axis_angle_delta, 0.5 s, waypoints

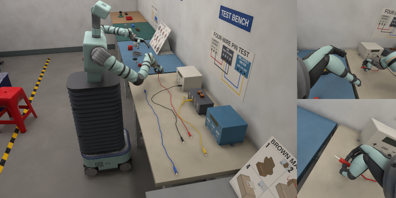R 525 80 867, 0 36 -93, 96 -25 -10, 2, tips 15 27 90, 16 47 90, 6 36 55. L 421 249 1053, 12 -78 -61, -99 -15 0, 81, tips 13 10 103, 18 -89 104, 3 -90 105. Base. Camera 109 -1675 1709, 15 84 -52, 98 -19 -1

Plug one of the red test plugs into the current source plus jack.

right position: -0.1 -3.4 1.2; rotation: 0.15 0.22 -0.96 21.2; gripper: 0.0; thumb: 0.1 0.4 -0.2; index: 0.1 -0.3 -0.1; middle: 0.0 0.1 -0.2
left position: 0.0 0.0 0.0; thumb: 0.0 0.0 0.0; middle: 0.0 0.0 0.0
base: 0.0 0.0 0.0
